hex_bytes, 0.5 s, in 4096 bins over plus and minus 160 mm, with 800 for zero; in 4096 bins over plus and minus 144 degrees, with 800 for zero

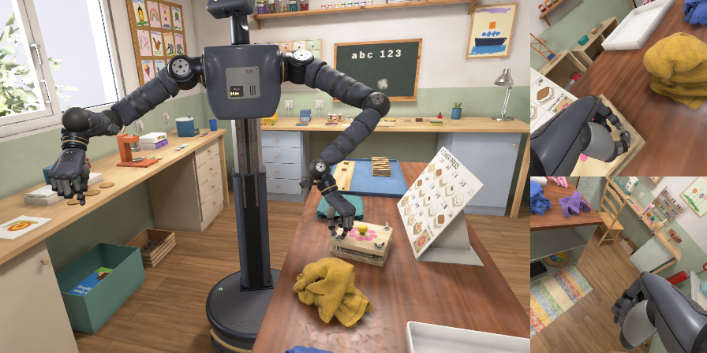R -501 334 806, -1 100 0, 6 0 -100, 0, tips 21 44 80, 17 48 125, 6 43 74, -10 40 66, -22 39 60. L 214 555 961, -7 100 -7, -70 0 72, 8, tips 16 -31 125, 15 -63 126, 6 -44 74, -9 -41 66, -21 -39 59. Base. Camera 629, -2 34 94, 100 5 0

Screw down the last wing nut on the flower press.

800800800800800800FFF80080080080080080080080080080080080080080080081C817801808774B59ED9800800800800800800800800800800800800800800800800800800
